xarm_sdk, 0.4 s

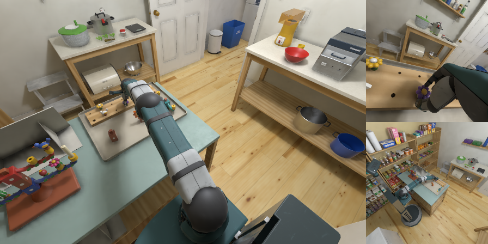R 849 -119 57, 13 22 -97, 87 -49 0, 23, tips 15 19 124, 15 71 126, 7 44 75. Base. Head -40 49. Camera 0 123 776, 50 -43 -75, -64 -76 0
arm.set_servo_cartesian([848.9, -118.8, 56.6, 179.9, -15.0, 60.6])
arm.set_gripper_position(208)
arm.move_thumb(15.2, 19.1, 124.3)
arm.move_index(14.8, 71.3, 125.7)
arm.move_middle(6.6, 43.9, 74.5)
base.move(0.0, 0.0, 0.0)
head.move(-40.1, 48.7)

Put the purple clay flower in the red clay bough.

arm.set_servo_cartesian([848.9, -118.7, 59.4, 179.9, -15.1, 60.6])
arm.set_gripper_position(62)
arm.move_thumb(15.2, 28.1, 123.3)
arm.move_index(16.0, 63.2, 124.6)
arm.move_middle(6.6, 43.9, 69.9)
